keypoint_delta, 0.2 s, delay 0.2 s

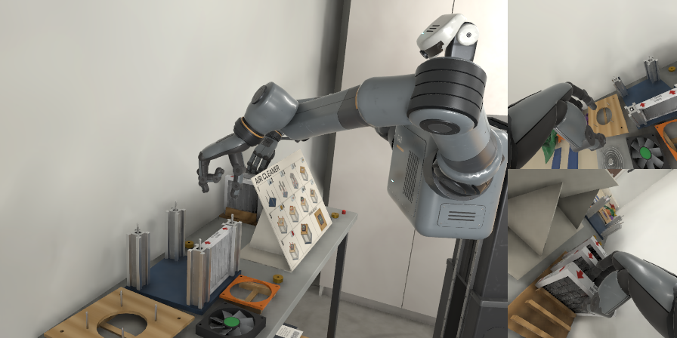R 56 545 1748, -23 97 11, -42 1 -91, 34, tips 17 21 124, 26 72 125, 6 72 125, -15 72 121. L -54 343 966, 0 100 1, 98 0 -20, 31, tips 17 -13 124, 26 -79 125, 6 -43 74, -13 -40 67. Base. Camera 697, 2 29 96, 100 -6 0

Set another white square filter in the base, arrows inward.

R500500500496501492504501509t500506500i499494500m500495500r500495500 L500500499t500500500i500500500m500500500r500500500 B500500500
